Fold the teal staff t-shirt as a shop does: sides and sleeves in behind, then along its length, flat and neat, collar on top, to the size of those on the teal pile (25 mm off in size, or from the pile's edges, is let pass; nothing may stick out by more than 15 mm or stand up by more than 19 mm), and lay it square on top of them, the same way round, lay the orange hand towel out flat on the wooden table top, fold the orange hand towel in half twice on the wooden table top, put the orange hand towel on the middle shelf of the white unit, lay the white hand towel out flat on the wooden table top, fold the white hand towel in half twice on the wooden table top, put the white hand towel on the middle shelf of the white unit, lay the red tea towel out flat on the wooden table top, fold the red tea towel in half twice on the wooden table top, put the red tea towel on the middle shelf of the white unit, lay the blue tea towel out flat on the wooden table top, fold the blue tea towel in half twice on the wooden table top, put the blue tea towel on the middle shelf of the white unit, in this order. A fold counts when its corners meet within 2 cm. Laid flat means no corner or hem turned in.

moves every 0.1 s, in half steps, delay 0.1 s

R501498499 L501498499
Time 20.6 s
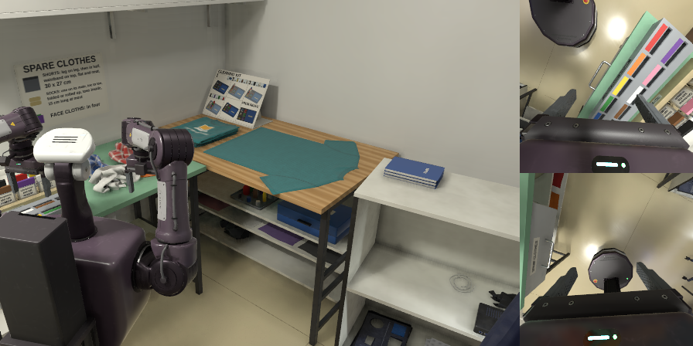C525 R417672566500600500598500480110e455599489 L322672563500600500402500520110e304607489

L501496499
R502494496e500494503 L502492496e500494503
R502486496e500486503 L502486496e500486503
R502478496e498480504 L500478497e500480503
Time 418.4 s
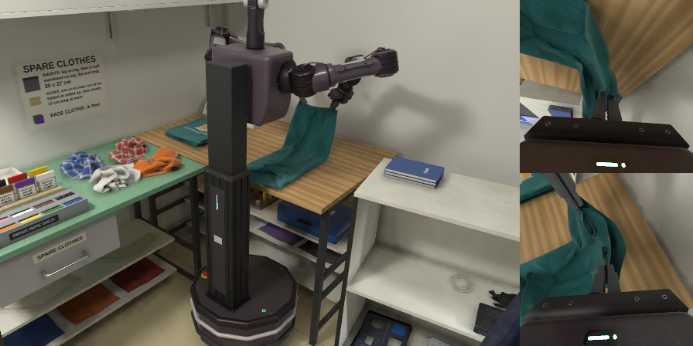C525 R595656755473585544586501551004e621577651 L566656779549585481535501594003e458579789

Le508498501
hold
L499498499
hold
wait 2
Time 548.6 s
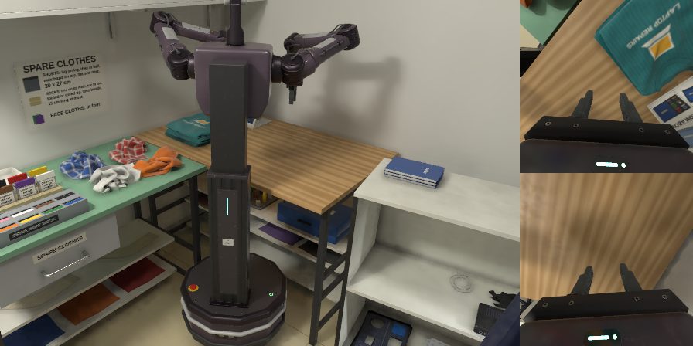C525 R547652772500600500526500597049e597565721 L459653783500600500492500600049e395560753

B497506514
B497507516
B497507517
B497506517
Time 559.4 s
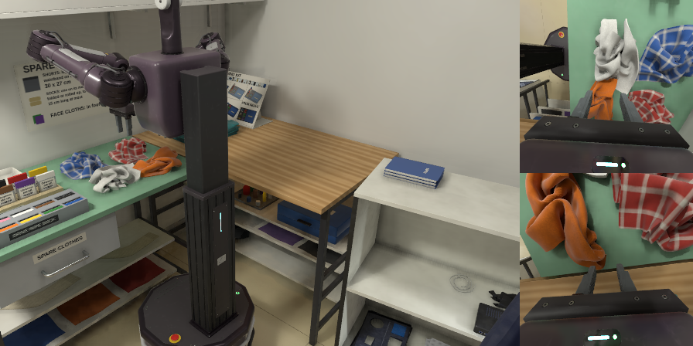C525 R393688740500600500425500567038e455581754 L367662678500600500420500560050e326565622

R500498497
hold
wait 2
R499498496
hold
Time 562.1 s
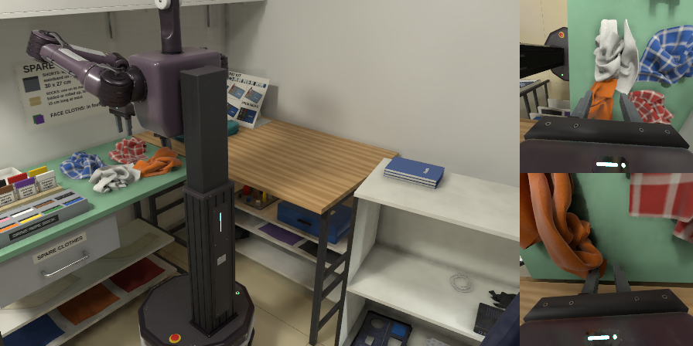C525 R396712744517597484427523565026e443598752 L367662678500600500420500560050e326564622

R502504496
hold
hold
hold
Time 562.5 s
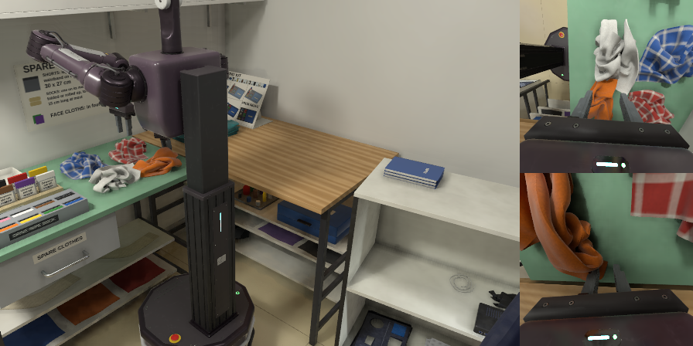C525 R397713743517597484427523565026e443599752 L367662678501600500420500560050e326564622

R504500496497500497495
R506502495496500496490
R505500493
R505498493501500499490
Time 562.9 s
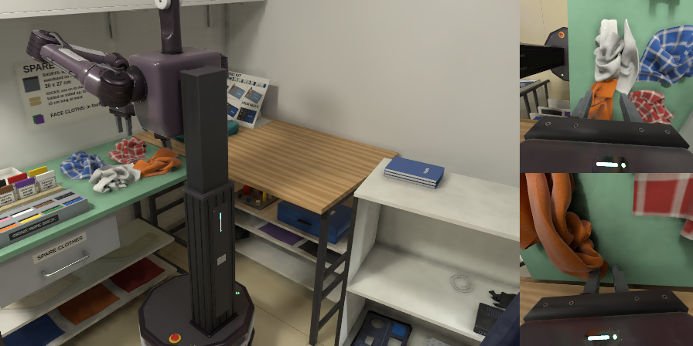C525 R397713743519597483428526564012e442599752 L367662678501600500420500560050e326564622

R506496495
R506496495500500500494
R505496493500500500494
R505498493
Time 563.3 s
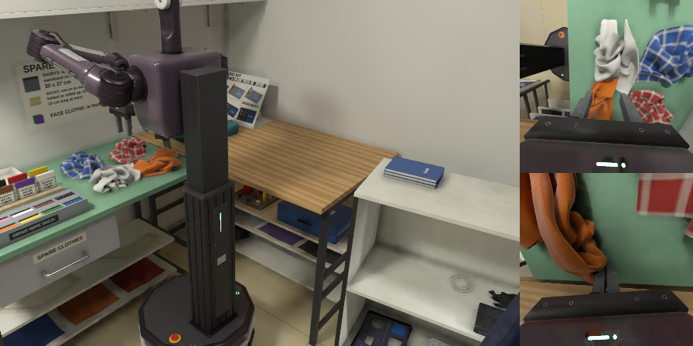C525 R398713742520597483428526564002e443599752 L367662678500600500420500560050e326564622

hold
hold
hold
R502492496
R502484496501500501500
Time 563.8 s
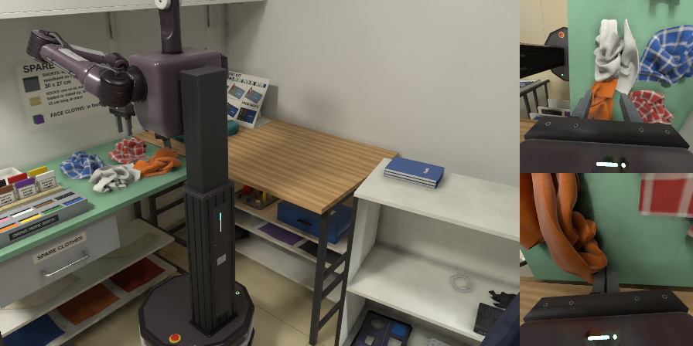C525 R399712741519597483428526564002e444599752 L367662678501600500420500560050e326564622

R502476496
R503472495501500501495
R502468496503500503500
R503466495503500503500
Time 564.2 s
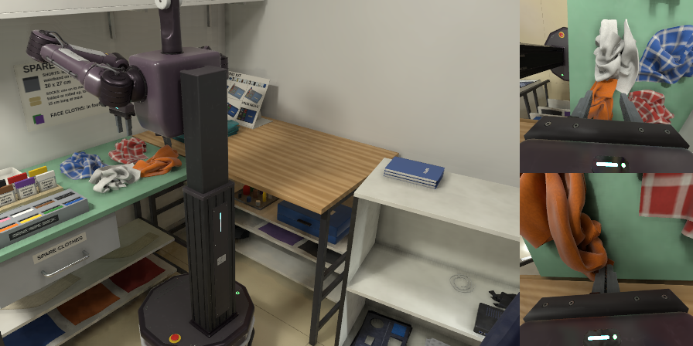C525 R399706741517597485427523565002e447596753 L367662678501600500420500560050e326564622

R503462495503500503500
R500460494
R499460493501500504500
R500458494500500506500
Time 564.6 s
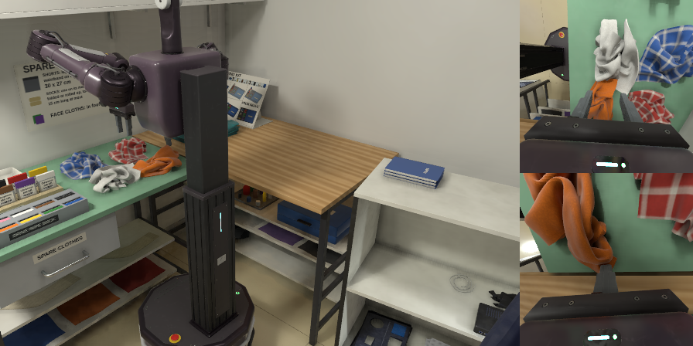C525 R399698740515598486427520565000e452591754 L367662678501600500420500560050e326564622

R498456491499500508500e525478504
R494452487499500511500e527474503
R491448484498502513500
R487446479496502514500
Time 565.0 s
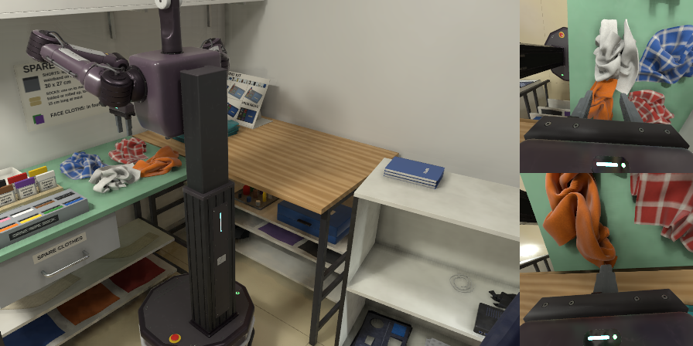C525 R397687738506599485426514566000e459586755 L367662678500600500420500560050e326564623

R486446478496500514500
R483442478496500514500
R482442476498500513500
R482440473498500513500
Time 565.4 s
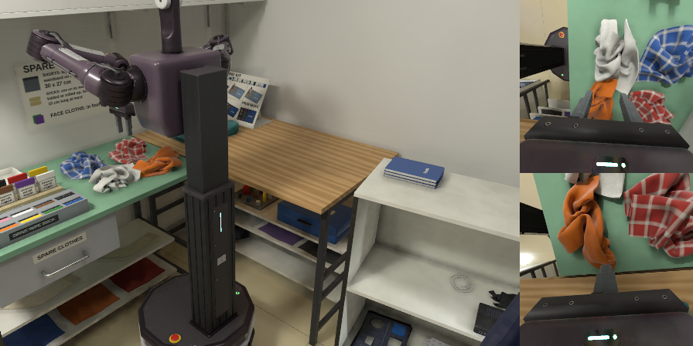C525 R394674733495598483425508565000e466583755 L367662678501600500420500560050e326564623

R480438472498500515500
R482440473496500514500
R484440476496502514500e520484496
R486440478495502515500e524486494
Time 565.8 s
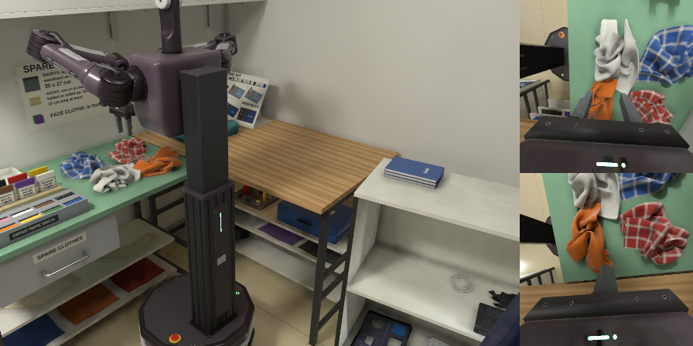C525 R390663729485597481425502566000e472580754 L367662678501600500420500560050e326564623

R486440478491500516500e527492495
R489442478485500516500
R488442481483500517500
R490440480483500517500
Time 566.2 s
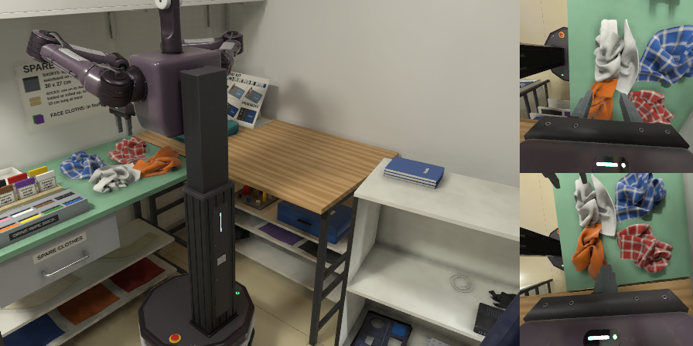C525 R387650725473592472425498566000e480580753 L367662678501600500420500560050e326564622

R489438478483500517500
R489438478483500517500
R489438478483500517500
R489438478485500519500
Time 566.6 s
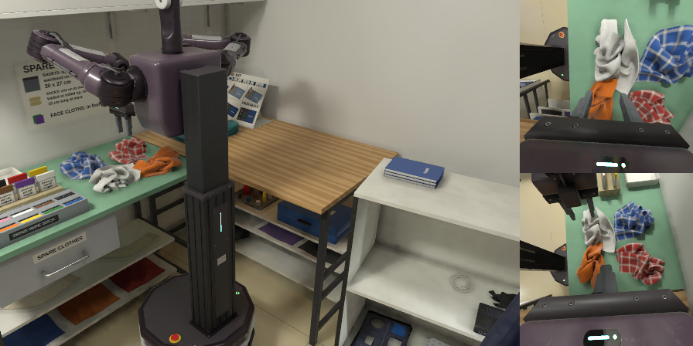C525 R385636721461584461425496567000e487581751 L367662678501600500420500560050e326564622

R490438480485500519500
R490438480483500517500
R490438480483500517500
R490438480485500516500
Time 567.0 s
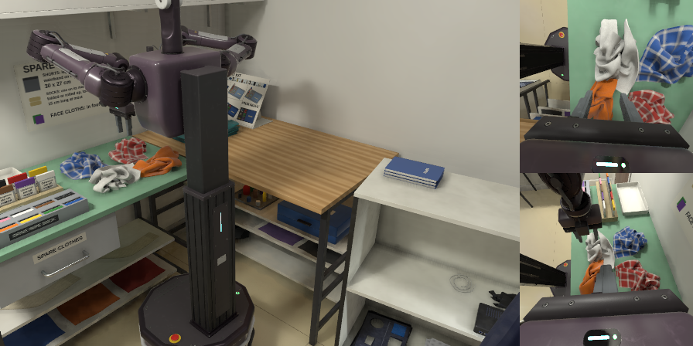C525 R382623717450572452426494567000e493583749 L367662678501600500420500560050e326564622

R493448483488500513500
R497464487491500511500
R498482491
hold
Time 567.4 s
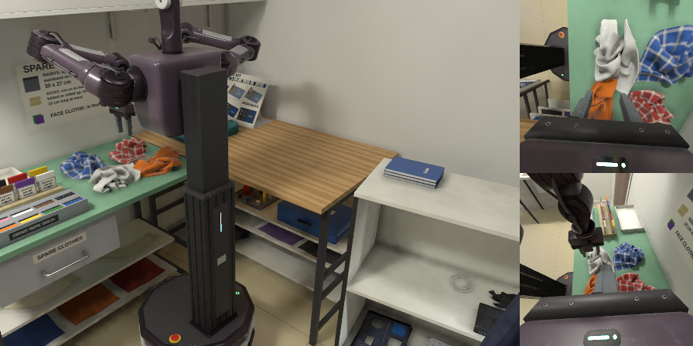C525 R381615714445565447427493568000e496584748 L367662678500600500420500560050e326564622

R500498497499500501500
hold
hold
R505512503504500496514
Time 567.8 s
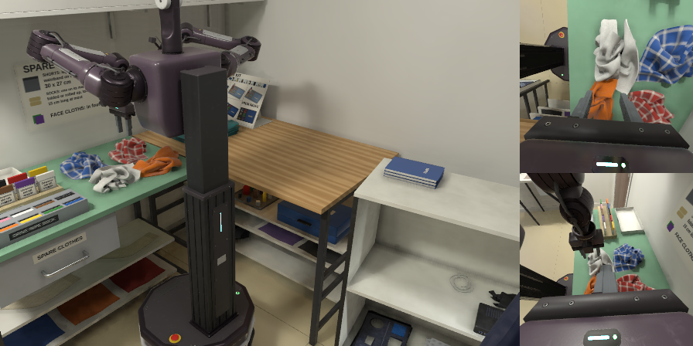C525 R381615715445565447427493568000e496584748 L367662678500600500420500560050e326564622

R508528512509500489509e488488505
R512546519514500485500e481488506
R516558524517500483512e480490507
R518564527520500480500
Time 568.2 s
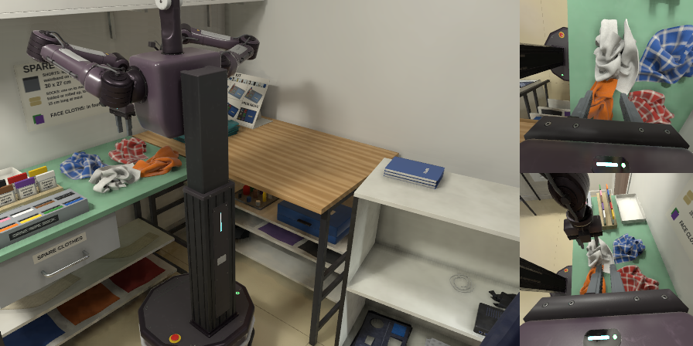C525 R384624719452574453426495567008e494582749 L367662678500600500420500560050e326565622

R517562528520500480508
R514562525520500480500
R514562522520500480505
R514560522520500480500
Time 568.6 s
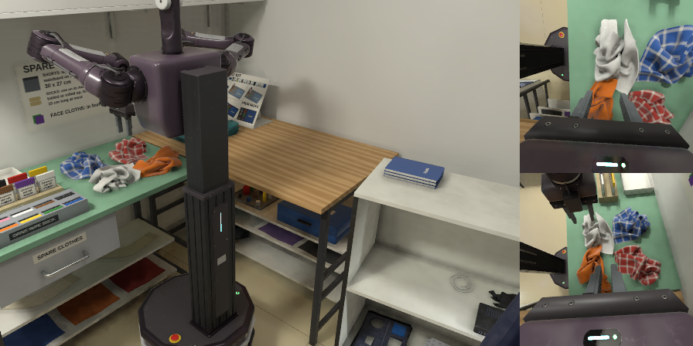C525 R387640726466588466425497566021e487581751 L367662678500600500420500560050e326565622

R514560522518500478505
R512560519518500478500
R510560518520500480504e451488508
R509560516518500481500e450490507
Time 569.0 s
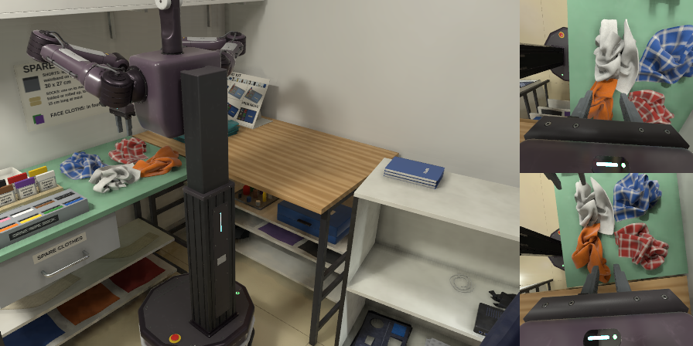C525 R390654731480596479425499566030e478579753 L367662678500600500420500560050e326565622

R507558517517500483500e450496507
R509558516515500487500
R508558515513500491503
R506558513510500491500
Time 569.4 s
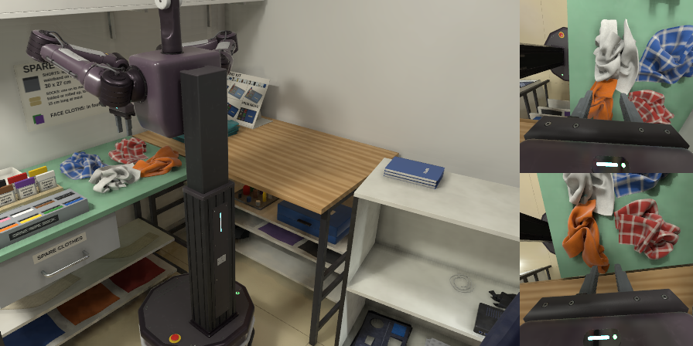C525 R391666735489599488425500566033e470580754 L367662678500600500420500560050e326564623

R505558512509500492500
R505558512510502494500
R505556512510502494500
R504556510509500492500e463510501
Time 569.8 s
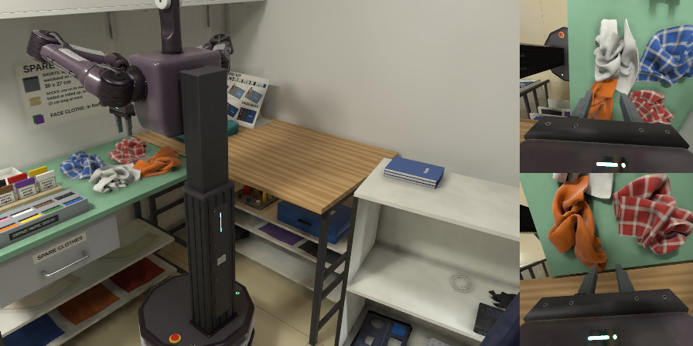C525 R392681738496600495425500566033e464584755 L367662678500600500420500560050e326564623

R502554509509500492503
R500542506509502495500
R500530503506502498500
R501514501503500497500
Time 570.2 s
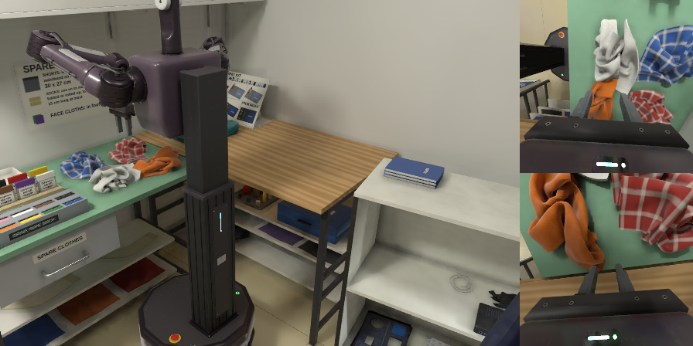C525 R392690740500600500426500567036e457587755 L367662678501600500420500560050e326565622

hold
hold
hold
hold
R504508502500502500500
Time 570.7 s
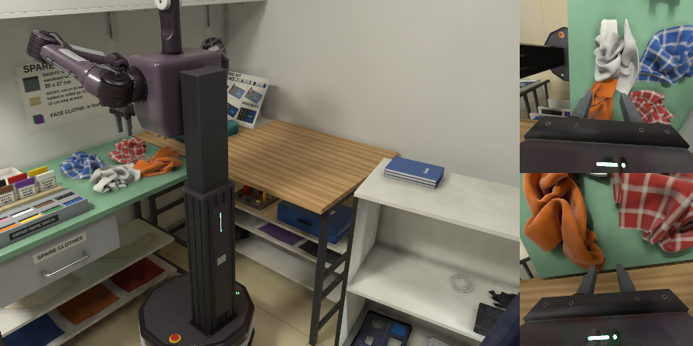C525 R393690740501600500425500567036e456587755 L367662678500600500420500560050e326565622

R508520506499504499497
R513532512496504496500
R518540514495506494500
R515540511493508495500
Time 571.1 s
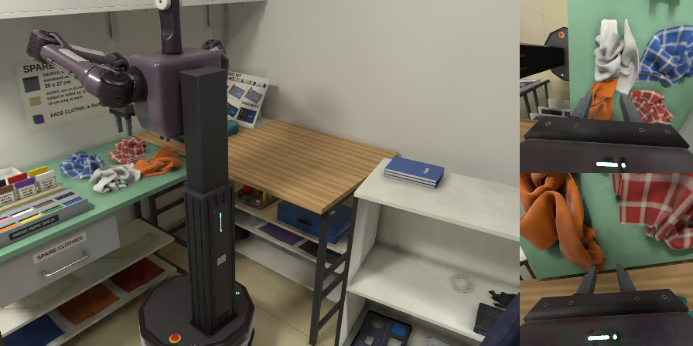C525 R396698743504600497429505570034e456590755 L367662678500600500420500560050e326565622

R512538508495508497500
R508534503496506496500
R507530499497504497500
R504528496499502499500
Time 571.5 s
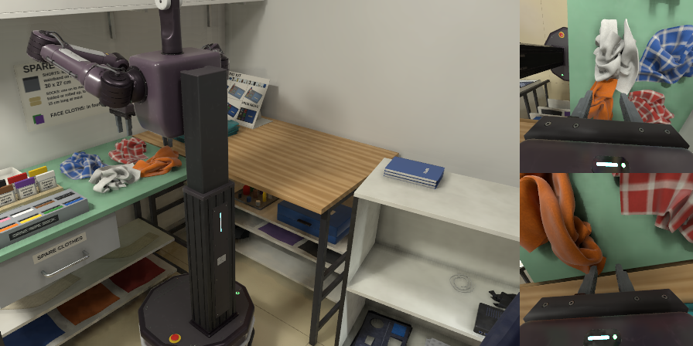C525 R397705744506600493432509573033e455595755 L367662678500600500420500560050e326565622

R504526496
R503522495
R502520496
R503518495e485508498
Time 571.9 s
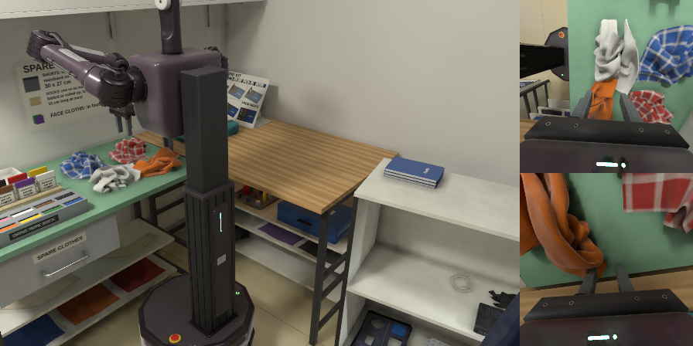C525 R398711744507600493432510573033e453598754 L367662678500600500420500560050e326565622

R503516495e487504498
R502512496
R504512496
R504508496
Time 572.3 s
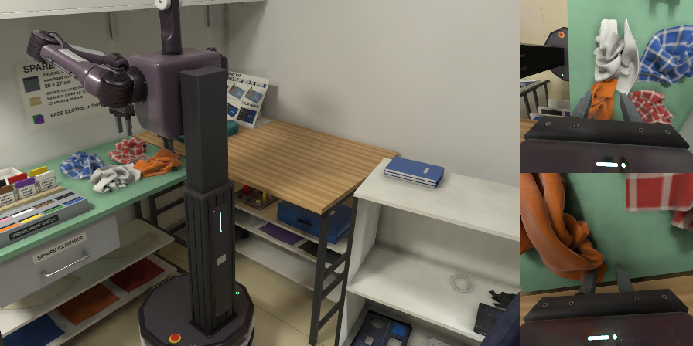C525 R398713743506600493432509573033e452598754 L367662678501600500420500560050e326565622

R504508496
hold
hold
R506504495495500494493
R509504492489500488487
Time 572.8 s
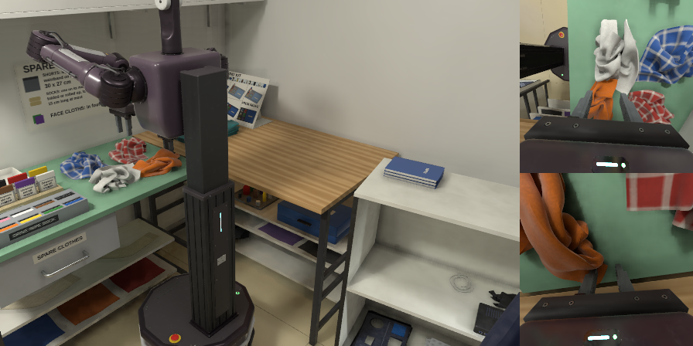C525 R398713743507599492432510572033e451599754 L367662678500600500420500560050e326565622

R509504489491500490500
R509502489493500493485
R506502495495500494500
R505502493493500493493
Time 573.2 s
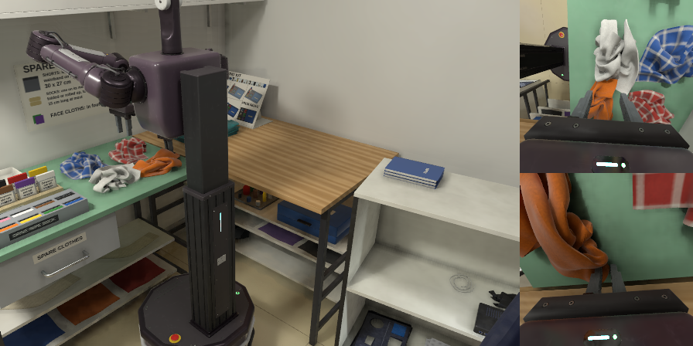C525 R399713742514598485433521571014e448600753 L367662678500600500420500560050e326565622

R506502492496500496493
R505502493
R505502493500500500500
hold
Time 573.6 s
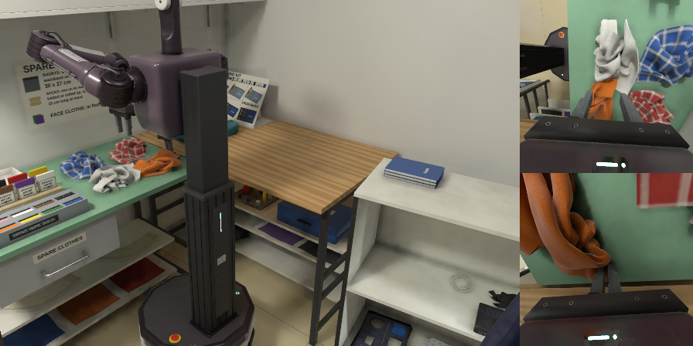C525 R400713741516597483434524571005e447600753 L367662678501600500420500560050e326565622

hold
R503496495
R503488495501500501500
R502476496
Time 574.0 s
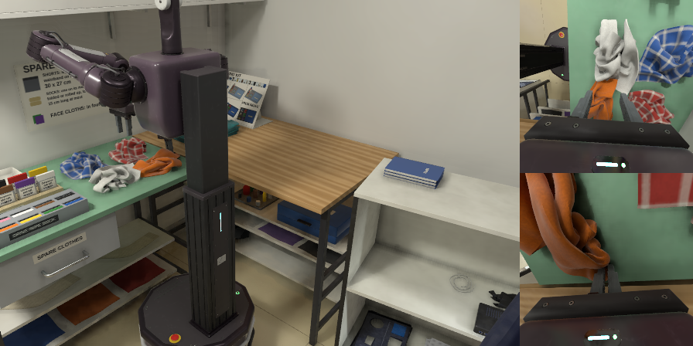C525 R400712741516597483434524571005e448599753 L367662678501600500420500560050e326565622

R500468497503500503500
R499466496503500503495
R499466496503500503500
R497466497504500502500
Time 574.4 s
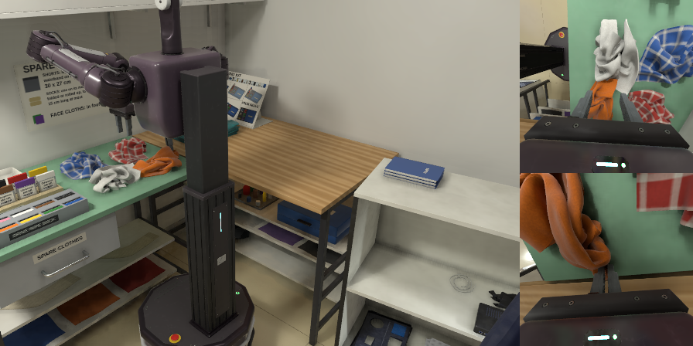C525 R400705740514598485433520571004e452596754 L367662678500600500420500560050e326565622

R499466499
R499466496501500501500e504482502
R499466496503500503500e507480502
R500472497e503484500
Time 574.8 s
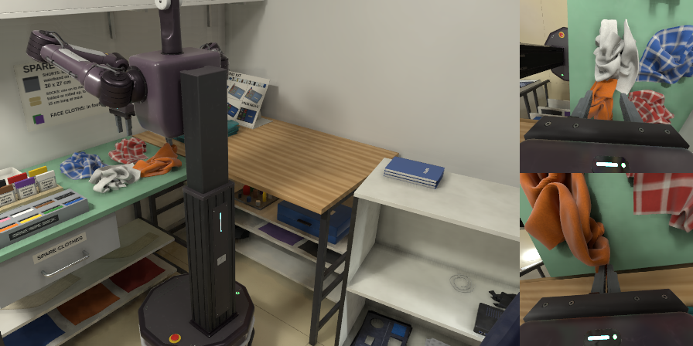C525 R400697740512598487433518572003e454591755 L367662678500600500420500560050e326564622

R500480497501500501500
hold
hold
R500498497
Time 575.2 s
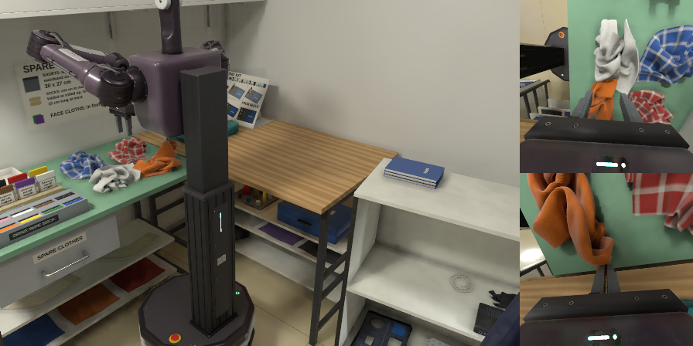C525 R400696740512598487433518572003e455590755 L367662678501600500420500560050e326565622

hold
R500496497
R499488493500500503500 L495498491
R498476489500498506500 L487498488
R498462486499498508500 L478496482503500500500
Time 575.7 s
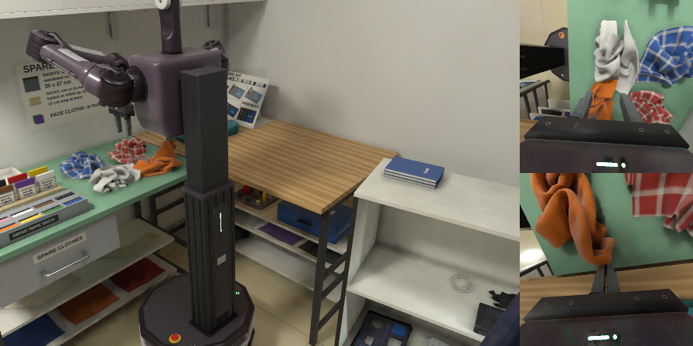C525 R399692739509599487431516571003e457589755 L365662677501600500420500560050e326565621

R497452481498498513500 L472494477504500499500
R496448480498496513500 L470494476503500497500
R496448480497496511500 L470496476503500497500
R494448481497496511500 L470496476503500497500
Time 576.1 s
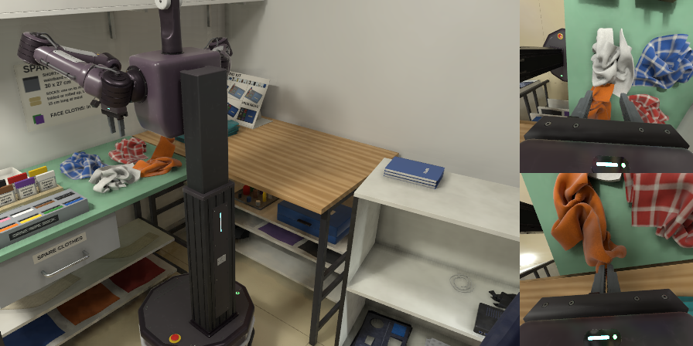C525 R399683736501599486429511569003e465586755 L359661672502600503420500560050e322565611

R494448481498498513500 L472496477
R494448481496498514500 L473496479503498497500e495500461
R495446483496496514500 L474496480503498497500
R493446483498496513500e523486496 L476494479503500497500
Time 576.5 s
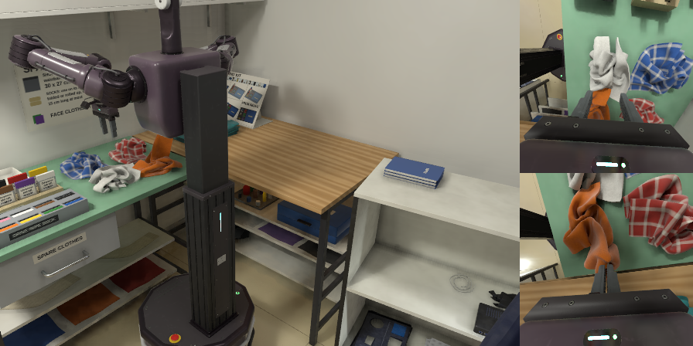C525 R397670732490598483426504567003e474584754 L352660668504600505419500559050e321566601

R493446483497496511500e520484496 L476496479
R493446483495496512500e520486493 L474496480503500497500
R493446483495498512500 L476496482
R493446483491500514500 L478496482506500498500
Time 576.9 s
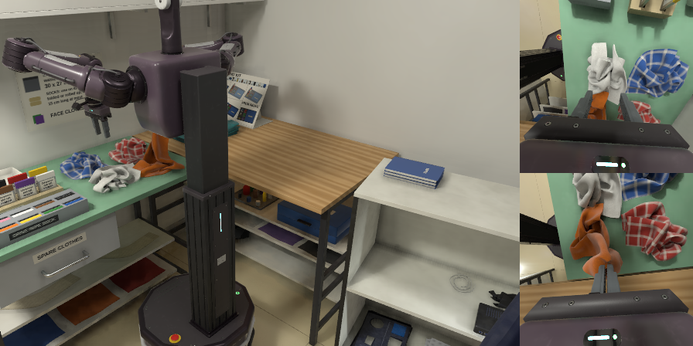C525 R395659729483597480425500566003e480581753 L347660664506600507419501559050e320567593

R491446484488500516500 L478496482509502498503
R491444484486500515500 L478496482509504498500
R491442484486500515500 L478496482507502496504
R491444484485500516500 L480496483507502496500
